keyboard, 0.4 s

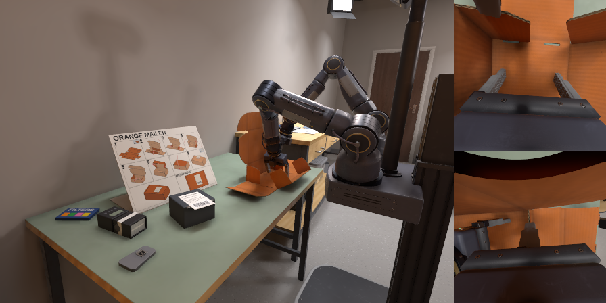R 289 319 1312, -23 96 15, 58 1 81, 0. L 279 397 1225, 26 90 34, 79 0 -61, 99. Base. Camera 415, 1 23 97, 100 -2 0

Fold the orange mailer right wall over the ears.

R> a1 f1 w1 L> a11 r35 s13 k4 j3 z11
